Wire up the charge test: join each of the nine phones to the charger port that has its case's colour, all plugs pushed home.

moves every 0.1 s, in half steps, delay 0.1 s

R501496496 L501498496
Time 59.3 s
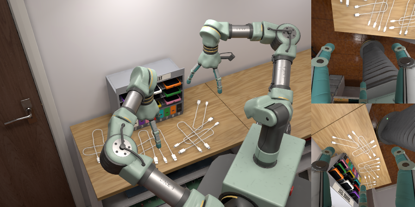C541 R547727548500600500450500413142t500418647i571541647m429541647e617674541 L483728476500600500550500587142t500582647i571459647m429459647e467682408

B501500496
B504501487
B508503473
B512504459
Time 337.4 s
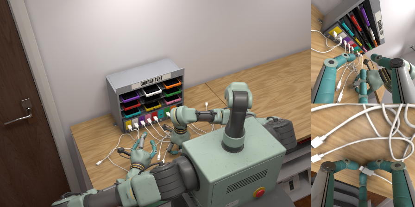C541 R517813522500600500592500539021t500480633i517510633m486508633e584771533 L478778511518501598500400501044t500530647i526485647m474485646e416756410

Rt500504500i500500499m500501500
Rt500500499i498500499m502500499
Rt500501498i495497497m505497497
Rt500503497i491495495m509495495
Rt500505497i489494494m511494494
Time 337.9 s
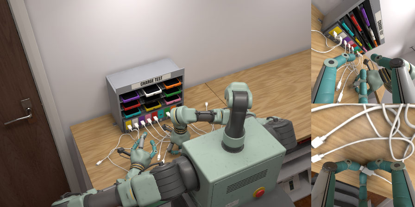C541 R517813522500600500592500539019t500483632i517509633m486508633e584771533 L478778511518501598500400501044t500530647i526485647m474485646e416756410

hold
Ri489496494m511496494
hold
Rm510498494
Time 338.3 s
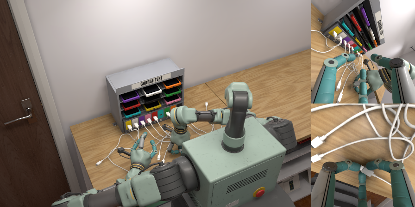C541 R517813522500600500592500539015t500484631i516508632m487505632e584771533 L478778511518501598500400501044t500530647i526485647m474485646e416756411

hold
R502492498
R502482498
R504462501500504500500
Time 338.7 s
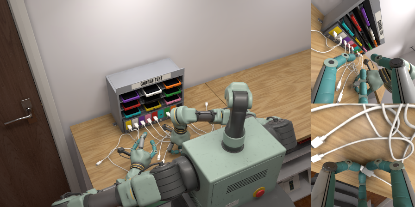C541 R517812522500600500592500539015t500485631i516508632m487505632e584771534 L478778511518501598500400501044t500530647i526485647m474485646e416756411

R503440505500512502500e494452527
R507434511500528500500e497442532
R507436519500550500500
R512448528500572500500
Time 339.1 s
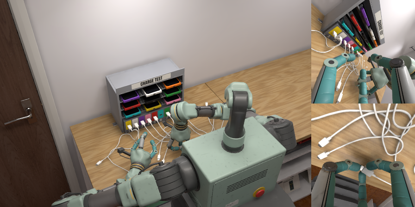C541 R517806522500600500594500534015t500485631i516508632m487505632e584764537 L478778511518501598500400501044t500530647i526485647m474485646e416756411

R513460536500592500500
R514470542500602500500m510499494
R514474544500608500500e521452521
R516474545500610500500e521456519 L510498501
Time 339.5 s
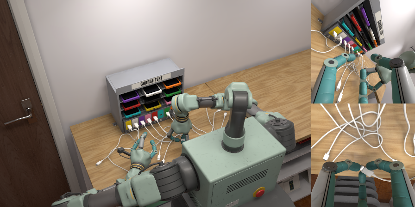C541 R519798528500600500599500483015t500485631i516508633m487505632e586752543 L478778511518501598500400501044t500530647i526485647m474485646e416756410

R516474545500610500500 L523502507
R516474545500610500500 L546508519
R516474545500610500500 L572514531
R514474544500610500500 L597520542
